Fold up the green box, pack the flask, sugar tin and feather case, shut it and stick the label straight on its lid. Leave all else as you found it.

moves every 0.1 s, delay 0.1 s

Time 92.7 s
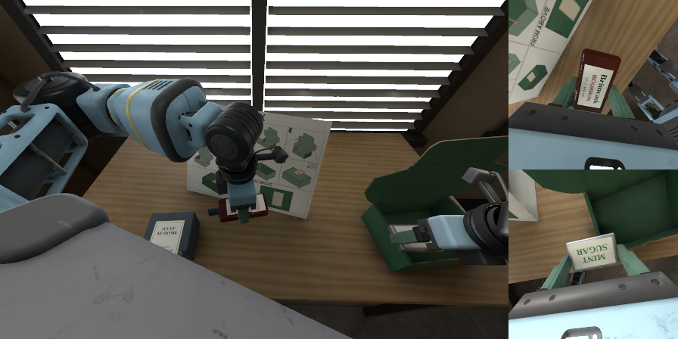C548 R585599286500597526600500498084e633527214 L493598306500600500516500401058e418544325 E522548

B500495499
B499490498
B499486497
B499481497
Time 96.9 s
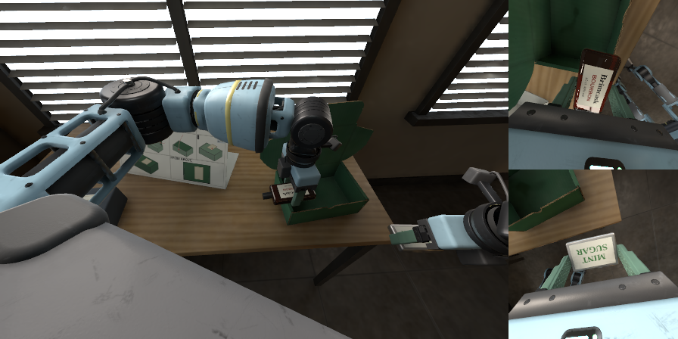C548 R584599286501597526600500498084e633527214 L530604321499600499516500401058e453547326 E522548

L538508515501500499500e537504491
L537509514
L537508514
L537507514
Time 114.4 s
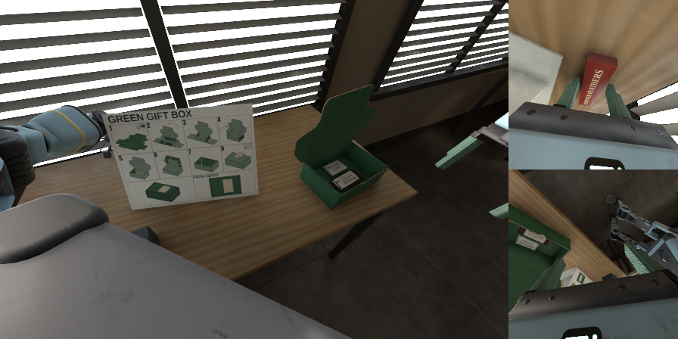C548 R597571299463592488499487401110e626520229 L400634390548585523457500590046e384559307 E522548

L500500500500500500497
hold
L500500500500500500497
hold
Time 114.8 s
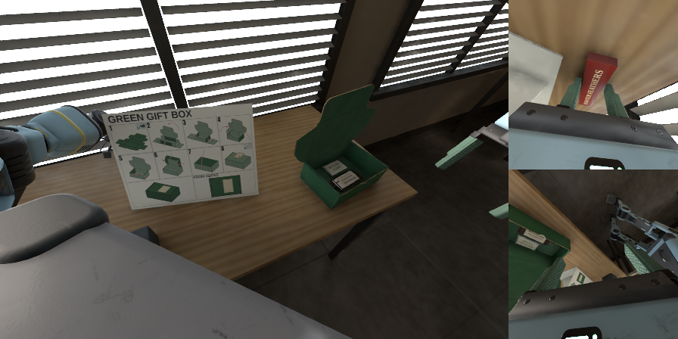C548 R597571299463592488499487401110e626520229 L400634390548585523457500590040e384559307 E522548

L500500500500500500497
hold
L500500500500500500497
hold
L499498500
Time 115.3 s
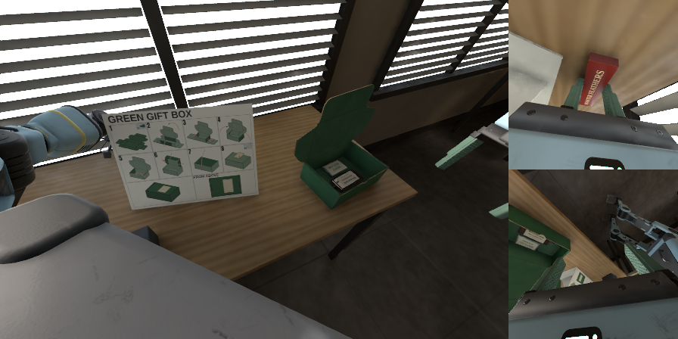C548 R597571299463592488499487401110e626520229 L400634390548585523457500590035e384559307 E522548

L498490499
L498482499
L497478499e492486495
L497478498e492486495
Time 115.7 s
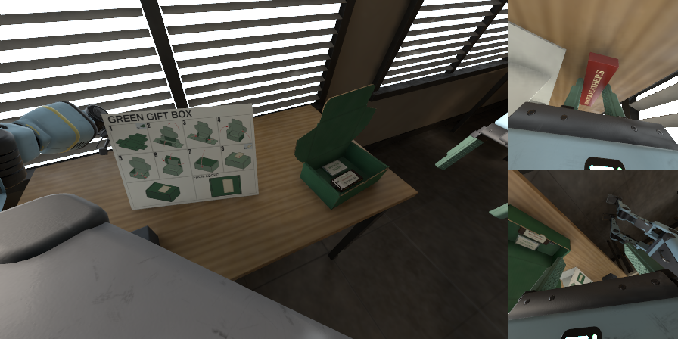C548 R597571299463592488499487401110e626520229 L399627390548585523457500590035e381555305 E522548

L497478498
L496480498
L498488499
hold
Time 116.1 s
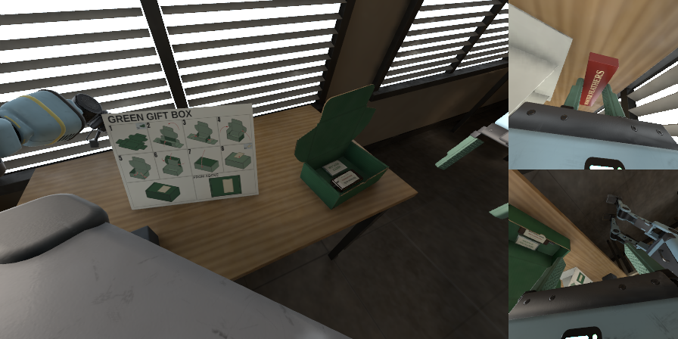C548 R597571299463592488499487401110e626520229 L398619389548585523457500590035e378551303 E522548

hold
L500500500
L499496500
L491479498
L484460496
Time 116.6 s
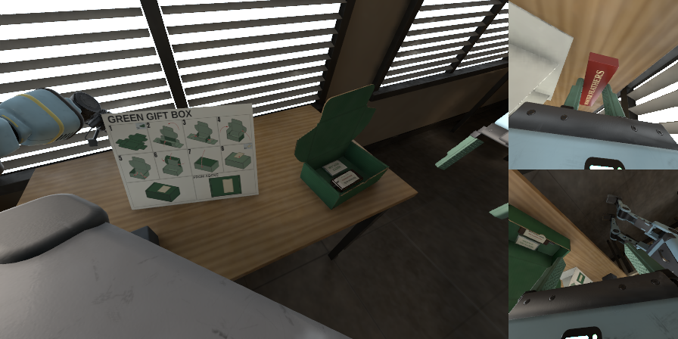C548 R597571299463592488499487401110e626520229 L397618389548585522457500590035e377550302 E522548

L481451495
L482451495
L486451495
L490451495500501500500
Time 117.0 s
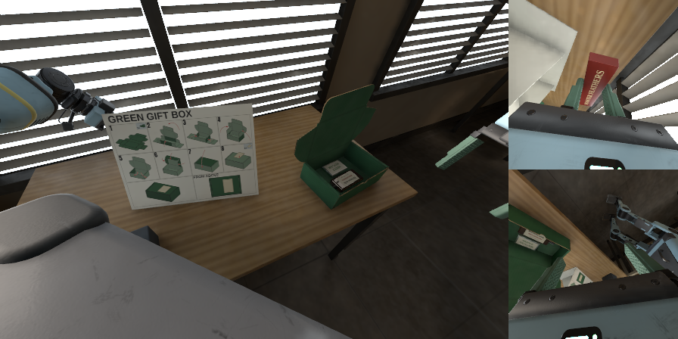C548 R597571299463592488499487401110e626520229 L389597387547585523457500590035e373545298 E522548

L495450495e497484497
L500449494500501499500
L505450493500502499500
L510453491499503500500
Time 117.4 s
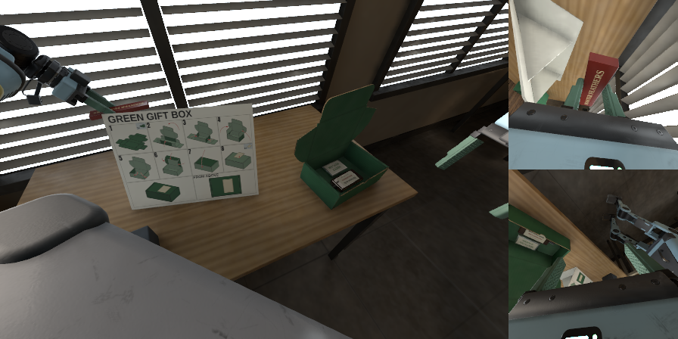C548 R597571299463592488499487401110e626520229 L387574384548585522458500591035e373539296 E522548

L517459487500505500500
L524466482500508500500
L532474476500510500500
L539480471500512499500
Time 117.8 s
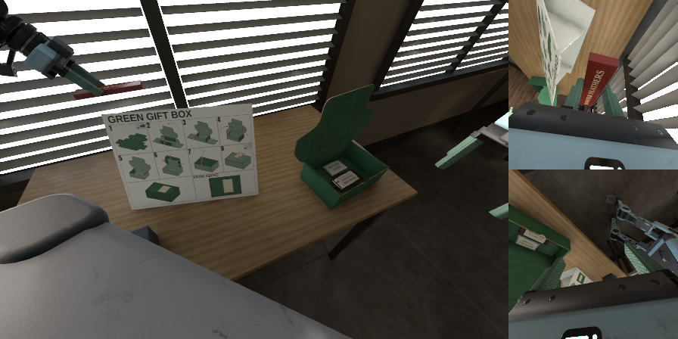C548 R597571299463592488499487401110e626520229 L396557377550585518467499594035e371536294 E522548

L544487468499514499500
L547492467499514499500
L548498468499514499500
L548503469500515499500
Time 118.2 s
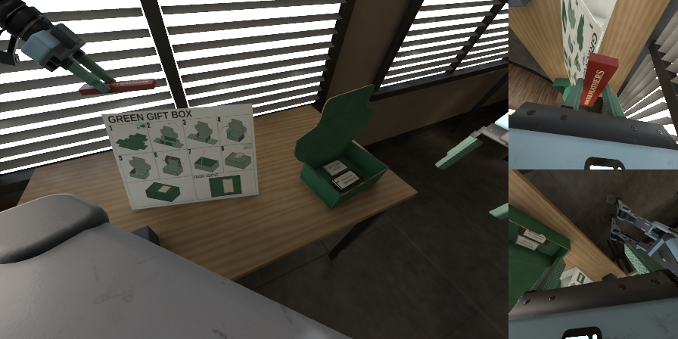C548 R597571299463592488499487401110e626520229 L412552365552585509484500599035e369537291 E522548

L549509470500515499500e500500499
L549514471499514499500e502499501
L549516472499513499500e504498505
L549517472499513499500e506498508
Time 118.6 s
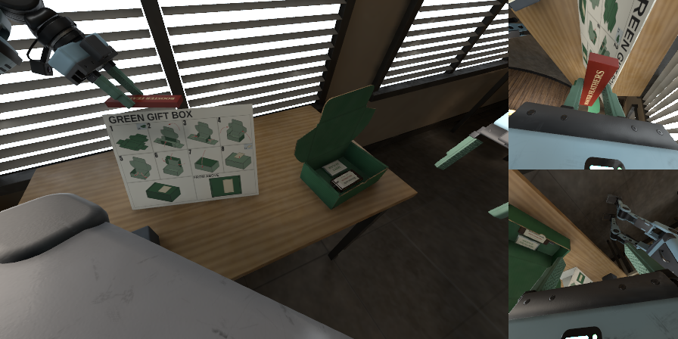C548 R597572300463592488499487401110e626520229 L436557350552585496508500600035e369538291 E522548

L549516473500514499500
L548518474500514499500
L545522477499513499500
L542526479499513500500
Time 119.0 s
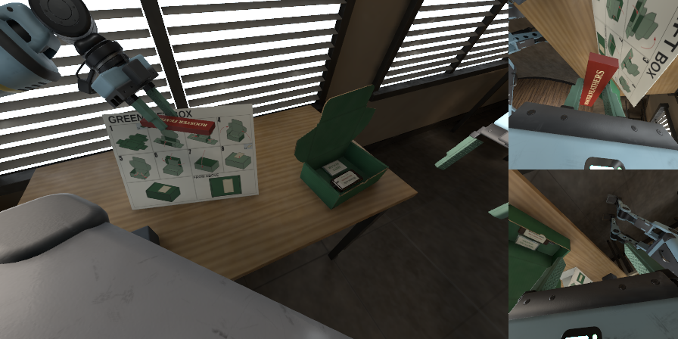C548 R597572299463592488499487401110e626520229 L456564338551585486528499596035e374537297 E522548

L539531483500514500500
L536535487500513499500e520500521
L533539489500513499500e521501520
L532540490500513500500
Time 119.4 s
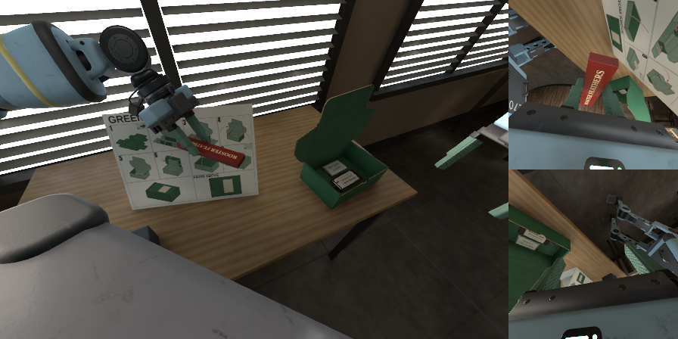C548 R597572299463592488499487401110e626520229 L473578331547585475547500588035e383537306 E522548

L532540490500513500500
L529538491500512500500
L518523495500507500500
hold
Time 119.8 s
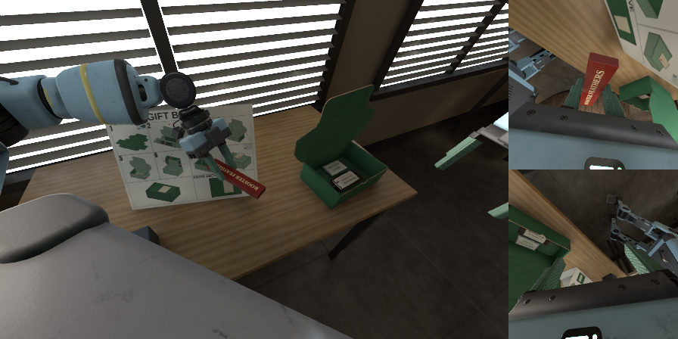C548 R597572299463592488499487401110e626520229 L486595327541585466563501578035e394541315 E522548

hold
hold
hold
hold
